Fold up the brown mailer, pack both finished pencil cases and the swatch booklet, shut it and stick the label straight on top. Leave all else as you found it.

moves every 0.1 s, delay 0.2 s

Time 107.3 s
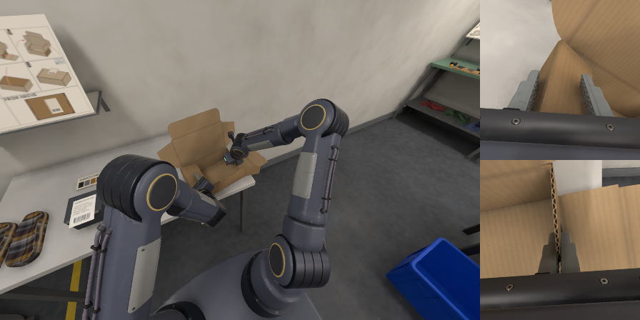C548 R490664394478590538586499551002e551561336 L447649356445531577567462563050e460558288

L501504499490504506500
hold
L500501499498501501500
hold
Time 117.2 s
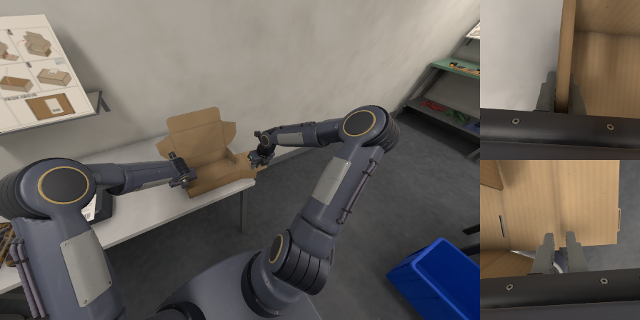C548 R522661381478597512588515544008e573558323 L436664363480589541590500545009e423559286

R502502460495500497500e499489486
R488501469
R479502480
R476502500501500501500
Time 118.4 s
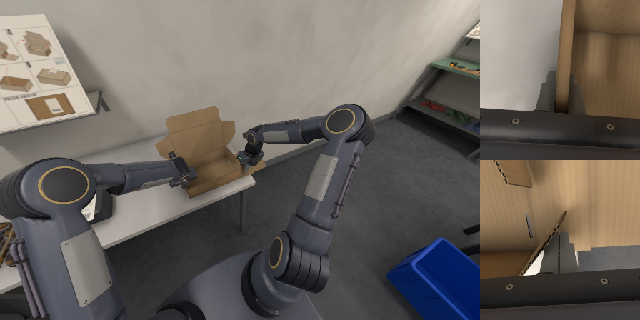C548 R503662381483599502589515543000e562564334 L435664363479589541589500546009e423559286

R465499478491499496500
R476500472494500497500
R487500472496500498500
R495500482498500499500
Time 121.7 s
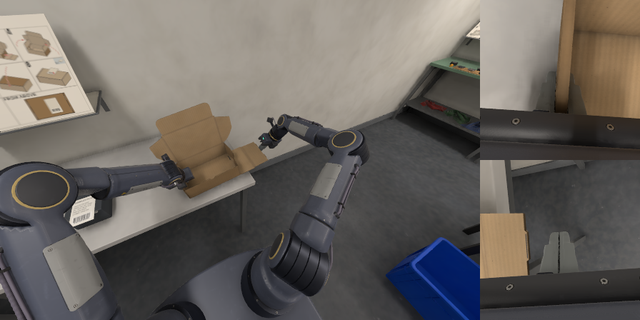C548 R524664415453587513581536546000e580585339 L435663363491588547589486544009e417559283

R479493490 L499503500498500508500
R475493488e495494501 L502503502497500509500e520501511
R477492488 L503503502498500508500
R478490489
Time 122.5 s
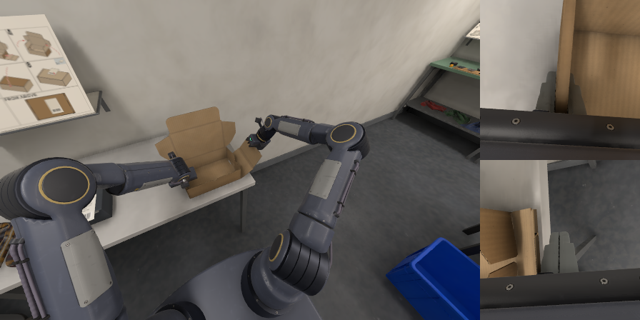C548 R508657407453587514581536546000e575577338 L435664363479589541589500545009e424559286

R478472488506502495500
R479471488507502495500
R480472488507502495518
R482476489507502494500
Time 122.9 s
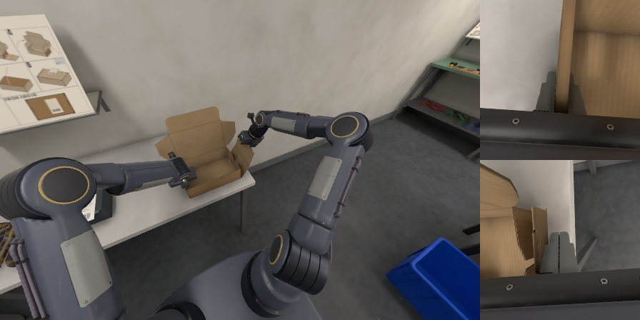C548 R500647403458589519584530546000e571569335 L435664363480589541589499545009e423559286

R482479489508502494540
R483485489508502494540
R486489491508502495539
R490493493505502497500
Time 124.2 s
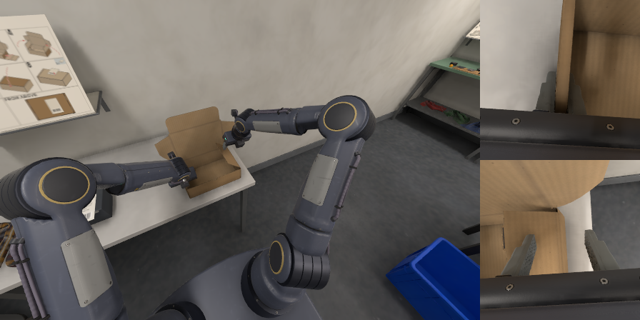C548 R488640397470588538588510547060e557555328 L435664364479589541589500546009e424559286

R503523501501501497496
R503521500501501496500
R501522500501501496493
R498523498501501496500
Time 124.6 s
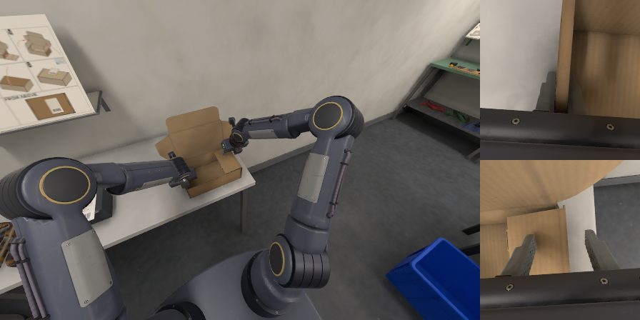C548 R488649398474588540589506546060e553556331 L435664364479589541589500546009e424559287

R498521498501501497493
R498518498501500498500
R500515499500500499493
R500509499
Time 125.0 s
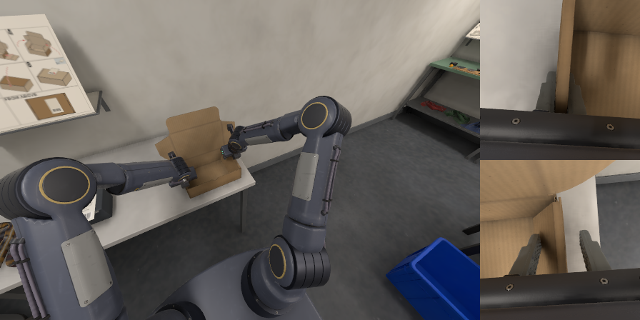C548 R487657397478588542589501545047e548558334 L436664364480589541589500546009e424559286

hold
hold
R500500499501500499493
hold
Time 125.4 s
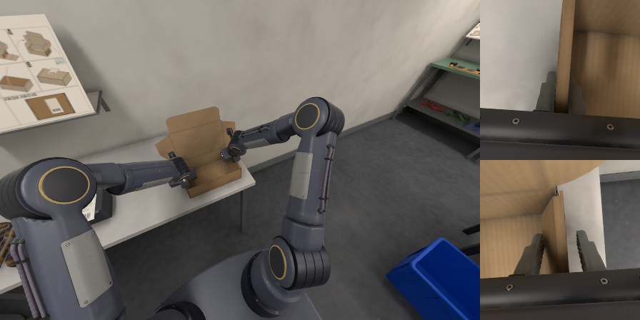C548 R487661397478588542589501545040e547559335 L436664363480589541589500545009e424559286

R501500500500500500493
hold
R503500501500500499493
hold
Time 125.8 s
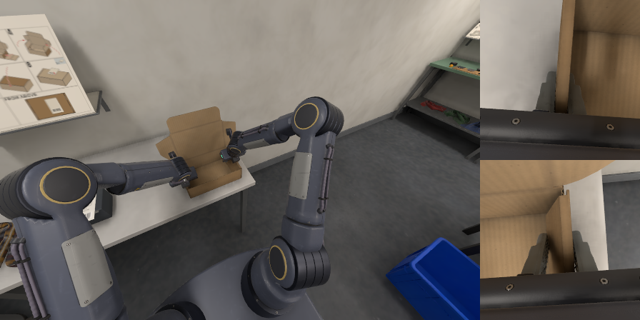C548 R486661396477588541589502546028e547559335 L436664364480589541589500545009e424559286

hold
R502500501501500499493
R502500501501500498493
hold
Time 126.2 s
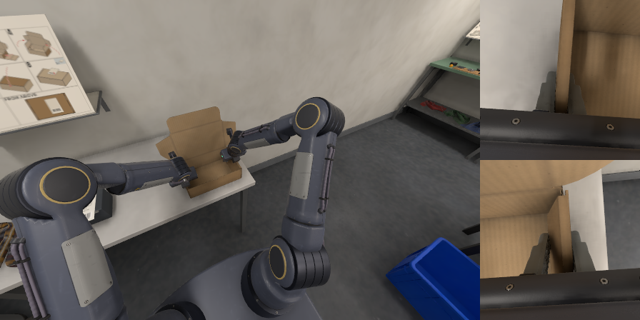C548 R486661397477588541589502545024e548559335 L436664364480589541589500545009e424559286

hold
R502499501501500498490
R503498501501500498490
R502497501501500498491
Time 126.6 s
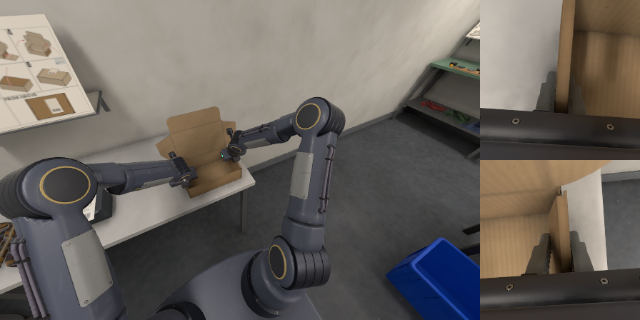C548 R486660397477588541589502545021e548559335 L436664364480589541589500545009e424559286

R502497501501500498491
R501497500501500499493
R499498499501500499495
R499498499501500499495
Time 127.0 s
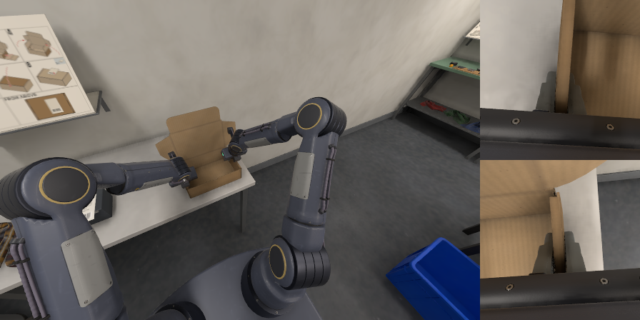C548 R487660397478588541589502545010e548559334 L436664364480589541589500545009e424559286

R499498499501500500495
hold
hold
R499499499
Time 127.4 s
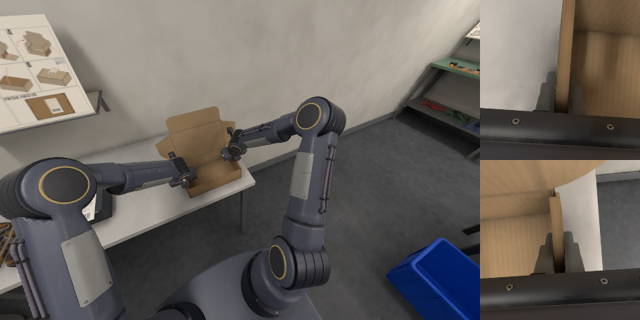C548 R488660397479588542589500545009e547558334 L436664363480589541589499545009e424559286

hold
R499499499500500501508
R498502499
R498506499
R498509499
R498512499500500501500
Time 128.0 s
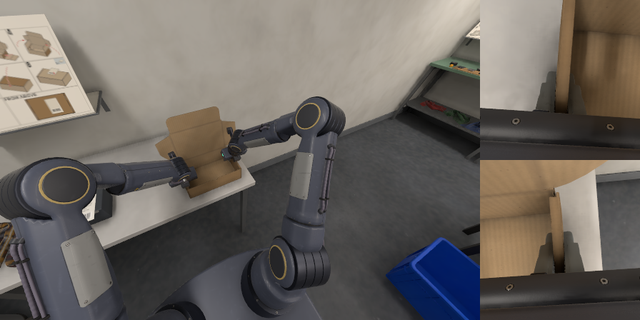C548 R487660397479588542589500545009e547559335 L436664363480589541589500545009e424559286

R498515498
R497517498
R497519498499499500500
R496518498e496510509
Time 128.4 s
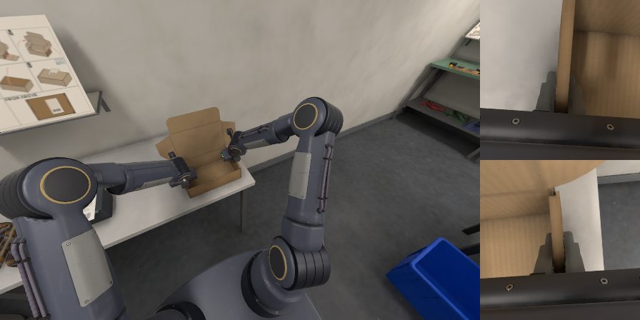C547 R487662398478588543589500545010e546559336 L435664364480589541589500545009e423559287

R497515497499500500508
hold
hold
hold
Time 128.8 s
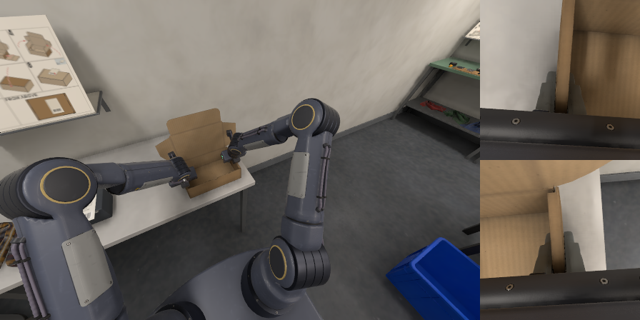C547 R487664398479588542589500545010e546561337 L435664364480589541589500546009e423559287

hold
hold
R497513498
hold
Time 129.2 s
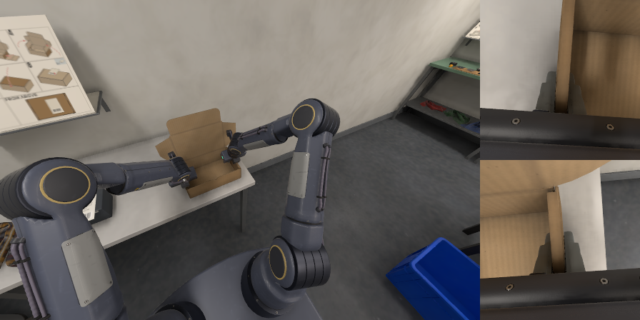C547 R487664398479589541589500545010e546561337 L435664364480589541589500546009e423559287

hold
R498506499501500501510 L500501500502501501510
R499500499501500501518 L500499499502501501519
R499499499
hold
R500500500501500501500 L499500499
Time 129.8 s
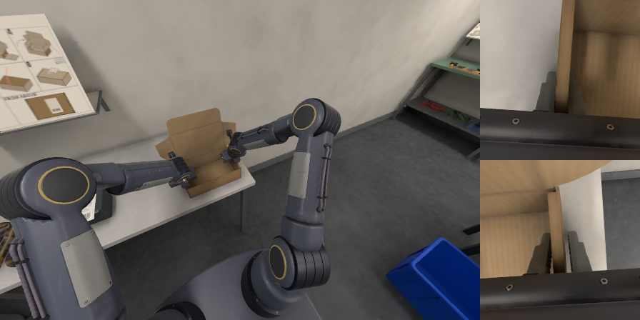C548 R487663397478589541589501546028e547560336 L436663363480589541589500545021e424559286

R500499499 L500499498
R503490495 L502490494
R505479489501500500506 L504479489501500501506
R509463485 L506463484
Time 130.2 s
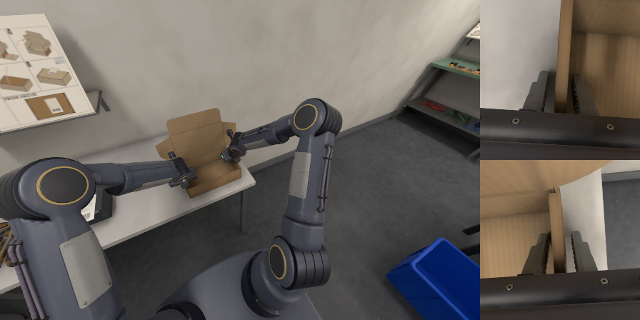C548 R487662396478588541589501546028e547559335 L436662362479589542589500545028e424558284

R511454483500500500509 L506455481500500500503
R515454483 L504458482
R520461483500498499506 L500469486501500500503
R529468483499493496500 L498477500507503500500
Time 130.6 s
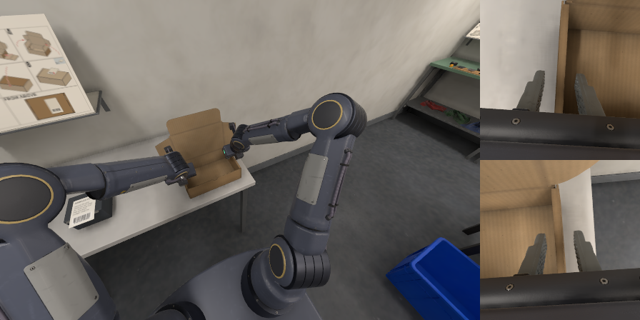C548 R492645391477588542589501546037e555550324 L438646356479588542589500545037e422549274

R538473481497488494500 L498477513513505499504
R541480482496485492500 L497476516516507498500
R540484483496483491500 L494474513517507497503
R537489485496482491500 L488471508517507496500
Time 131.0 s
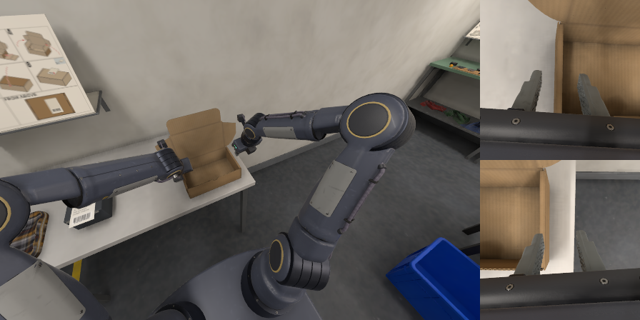C548 R506634384479591536581496558039e563544309 L437636359483581556592493539044e421545266

R537491486496482491503 L482469504517507496504
R536494488497482492500 L475467499517507496500
R534495489497483492504 L470468496516507495503
R532496490497484492500 L466471492513507495500
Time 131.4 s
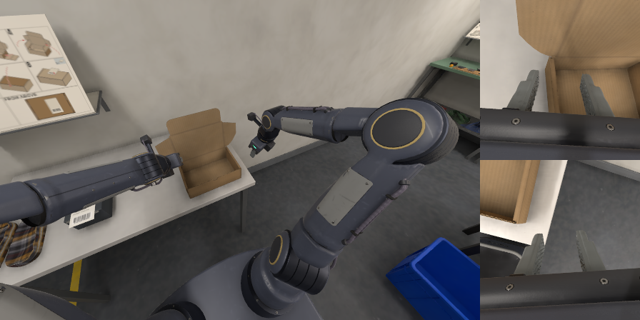C548 R521630378482595527563490577039e566542300 L431624362493565575594480526051e417541255

R528497491497486492500 L467477490510507497500
R527499491497487493500 L466481488507507498504
R528499491497486492500 L460486484505507498500e488501476
R526499492497487493500 L456490480502507498503e494500479
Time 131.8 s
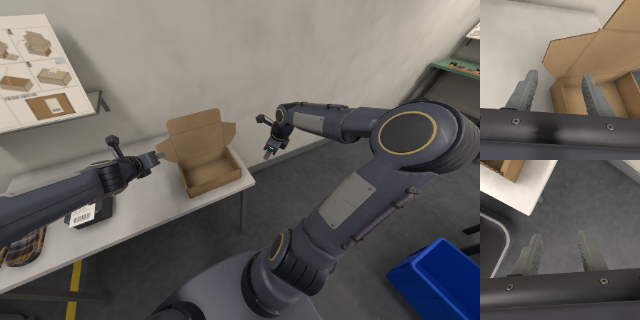C548 R533629375487597519544488589043e566540296 L417614358505553584595472513058e411541242

R515499495499492496500 L453498476498506499500e498499486
L455505474494505500503
L456511471491504501500
L456515469489503501504
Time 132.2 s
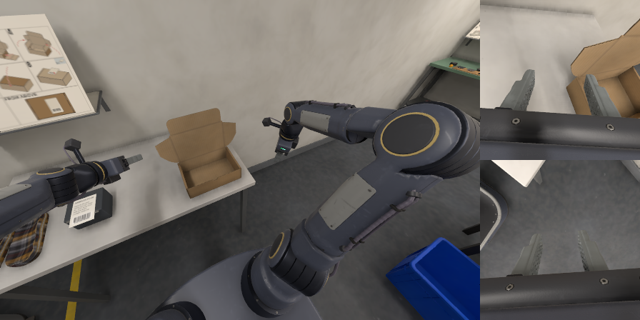C548 R540629373491598516532488594043e566540295 L399612349513555583595471504064e410540236

L457517469487502501500
L457518468486501500503
L459518468486500500500
L459518467485499501504
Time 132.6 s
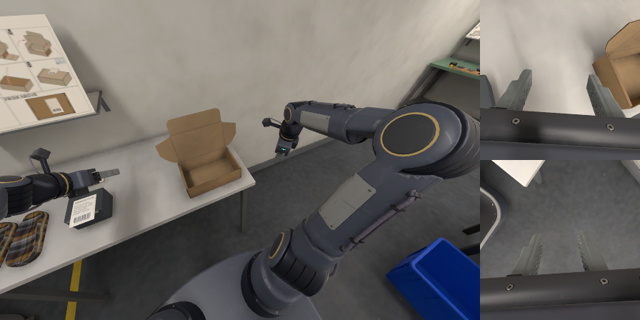C548 R540629373491598516532488594043e566540295 L381619336515568571596472506071e408541236

L460518466484498501500
L459517465484497501503
L460517464484496501500
L460515463484495502504
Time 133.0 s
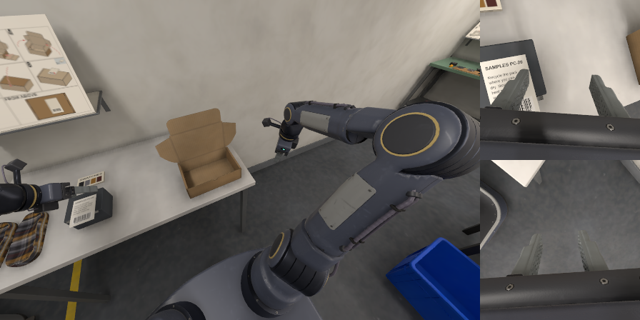C548 R540629373491598516532488594043e566540295 L364627322513582555596475514078e405543240

L460514462484494502500
L460512463484494502503
L459511461483493502500
L462509461483492502503
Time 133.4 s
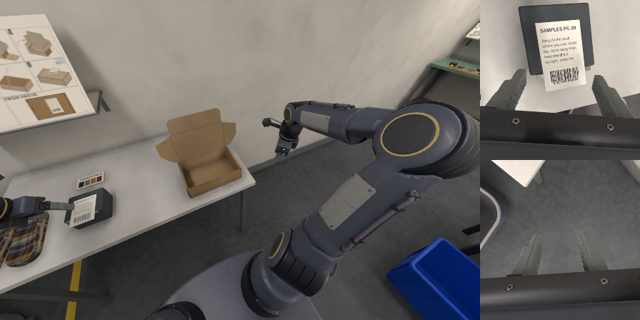C548 R540629373491598516532488594043e566540295 L347633307508593535595482527085e401547245

L465507460483491502500
L467505460483491503504
L470503461484491503500
L476501467486493502500e493511514
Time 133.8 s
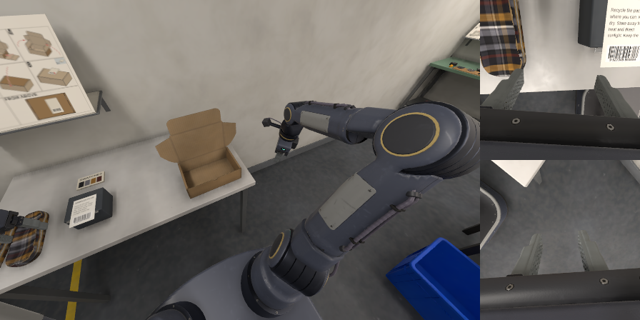C548 R540629373491598516532488594043e566540295 L332636290503599513591492541092e397551250

L487500481492496501500
hold
hold
hold
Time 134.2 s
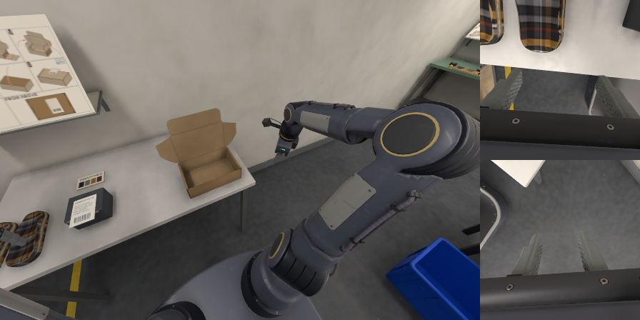C548 R540629373491598516532488594043e566540295 L326637282501600500588499548092e395555254

hold
hold
R501499499 L501500499
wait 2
R501500499 L501499499
hold
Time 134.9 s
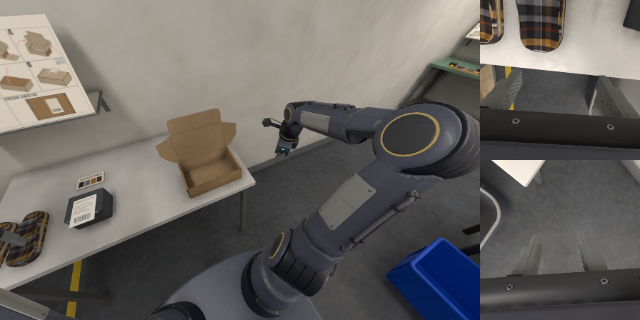C548 R540629373491598516532488594043e566540295 L326637282500600500588500548092e395554254

hold
B507502500
B521506501
B536510502
B547513502
B550514502
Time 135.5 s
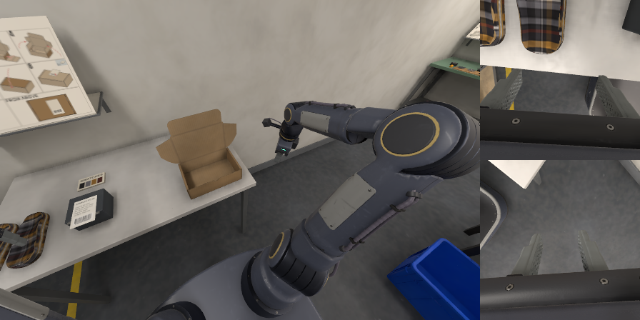C547 R540629373491598516532487594043e564540298 L325636282500600500588500548092e392554256

B545513502
B534510502
R502498498500500500500 B517505501
hold
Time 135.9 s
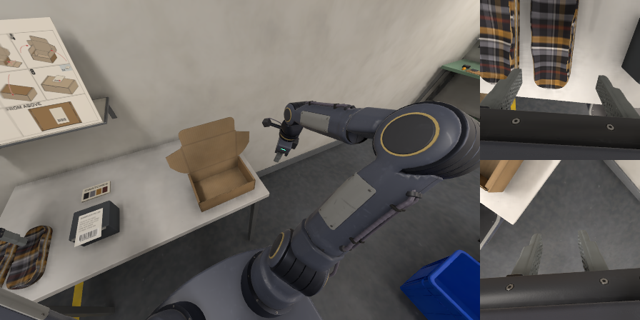C548 R541629373491598516532488594043e566540295 L326637281501600500588499548092e395554254

R503499498
hold
hold
hold
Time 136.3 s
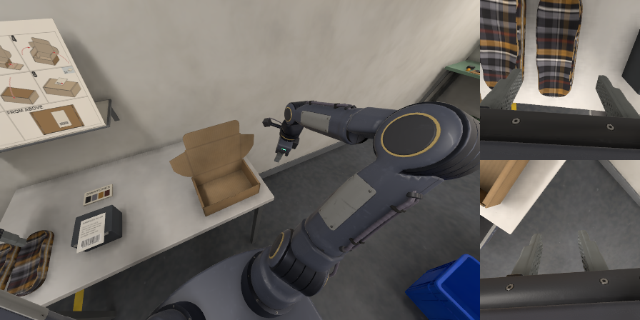C547 R541629373491598516532488594043e566540295 L326636281500600500588500548092e395554254

hold
hold
L498509500500499500500
L496520500500498500500
